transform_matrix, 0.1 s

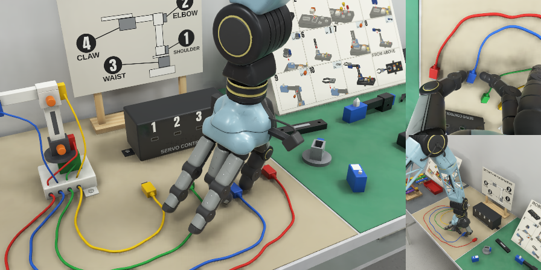R 600 -184 24, 8 -1 -100, 7 100 0, 26, tips 0 -25 175, 30 123 159, 0 24 178, -30 123 159. Camera 241 288 465, 59 -64 -50, -74 -67 -2
matrix: -0.994 0.069 0.081 0.600 0.069 0.998 -0.010 -0.184 -0.082 -0.004 -0.997 0.024; gripper: 0.026; thumb: 0.000 -0.025 0.175; index: 0.030 0.123 0.159; middle: 0.000 0.024 0.178; ring: -0.030 0.123 0.159

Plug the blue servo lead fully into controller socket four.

matrix: -0.994 0.068 0.082 0.598 0.068 0.998 -0.004 -0.183 -0.082 0.002 -0.997 0.023; gripper: 0.028; thumb: 0.000 -0.027 0.176; index: 0.030 0.126 0.157; middle: 0.000 0.024 0.177; ring: -0.030 0.126 0.157
